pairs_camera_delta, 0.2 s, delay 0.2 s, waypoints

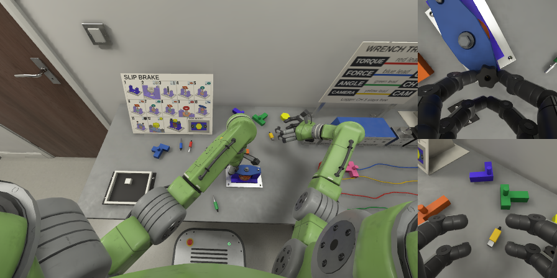R 333 -51 789, -53 -14 84, 74 -57 37, 39, tips 19 -28 130, 18 27 130, -18 28 130, -18 -27 131. L 93 109 707, 0 55 83, -56 69 -45, 20, tips 19 18 146, 18 -18 146, -18 -5 145, -18 5 145. Base. Head 2 57. Camera 752, 0 -55 -84

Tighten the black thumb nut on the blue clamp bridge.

R: position x=+1 y=+0 z=+0 grip=+1 thumb thumb_x=+0 thumb_y=+0 thumb_z=-1 index index_x=+0 index_y=+0 index_z=+0 middle middle_x=+0 middle_y=+0 middle_z=+0 ring ring_x=+0 ring_y=+0 ring_z=+0 | L: position x=+0 y=+0 z=+0 rotation rx=+0.0 ry=+0.3 rz=+0.4 grip=+5 thumb thumb_x=+0 thumb_y=+3 thumb_z=+0 index index_x=+0 index_y=-3 index_z=+1 middle middle_x=+0 middle_y=-3 middle_z=+1 ring ring_x=+0 ring_y=+3 ring_z=+1 | base forward=+0 left=+0 turn_left=+0.0
